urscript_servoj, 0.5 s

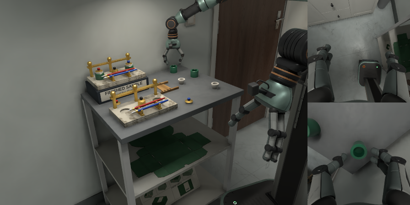R joints -17 62 57 75 -61 -4, 270 -696 66, 0 0 -100, 88 -48 0, 56, tips 0 -37 145, 12 36 146, -12 36 147. L joints -13 2 125 1 -87 91, 431 240 172, 42 0 -91, 0 -100 0, 126, tips 0 75 145, 12 -74 147, -12 -74 147. Torso joints 912. Base. Camera 782 636 534, -24 -85 -46, -95 30 -6
servoj([-0.2880, 1.0871, 1.0026, 1.3082, -1.0714, -0.0739]) # right
rq_move(141) # right
set_thumb([0.000, -0.037, 0.145]) # right
set_index([0.012, 0.036, 0.146]) # right
set_middle([-0.012, 0.036, 0.147]) # right
servoj([-0.2234, 0.0273, 2.1850, 0.0248, -1.5270, 1.5870]) # left
rq_move(0) # left
set_thumb([0.000, 0.075, 0.145]) # left
set_index([0.012, -0.074, 0.147]) # left
set_middle([-0.012, -0.074, 0.147]) # left
set_torso([0.912])
set_base([0.000, 0.000, 0.0000])

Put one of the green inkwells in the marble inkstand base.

servoj([-0.1748, 0.9936, 0.8844, 1.2099, -1.0754, -0.1478]) # right
rq_move(162) # right
set_thumb([0.000, -0.031, 0.145]) # right
set_index([0.012, 0.030, 0.146]) # right
set_middle([-0.012, 0.029, 0.147]) # right
set_base([0.000, 0.000, -0.0002])
